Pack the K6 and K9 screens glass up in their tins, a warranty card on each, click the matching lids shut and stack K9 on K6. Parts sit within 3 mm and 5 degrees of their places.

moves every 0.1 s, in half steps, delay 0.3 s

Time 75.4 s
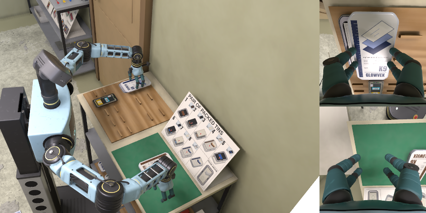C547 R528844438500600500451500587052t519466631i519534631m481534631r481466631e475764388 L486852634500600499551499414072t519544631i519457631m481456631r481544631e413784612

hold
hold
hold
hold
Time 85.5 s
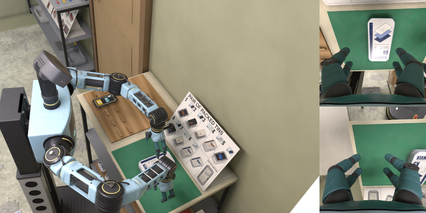C547 R528844438500600500451500587052t519466631i519534631m481534631r481466631e475764388 L518831497501600500547499412100t519558631i519442631m481442631r481558631e467785554

hold
hold
hold
hold
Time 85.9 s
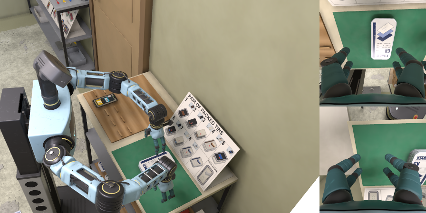C547 R528844438500600500451500587052t519466631i519534631m481534631r481466631e475764388 L517830498500600500547500412100t519558631i519442631m481442631r481558631e466784555

hold
hold
hold
hold
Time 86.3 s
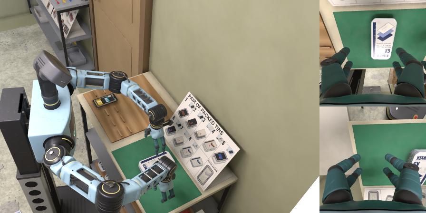C547 R528844438500600500451500587052t519466631i519534631m481534631r481466631e475764388 L517830498500600500547500412100t519558631i519442631m481442631r481558631e466784555

hold
hold
hold
hold
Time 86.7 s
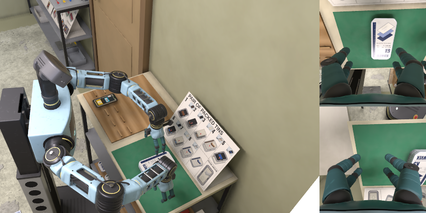C547 R528844438500600500451500587052t519466631i519534631m481534631r481466631e475764388 L517830498500600500547500412100t519558631i519442631m481442631r481558631e466784555

done
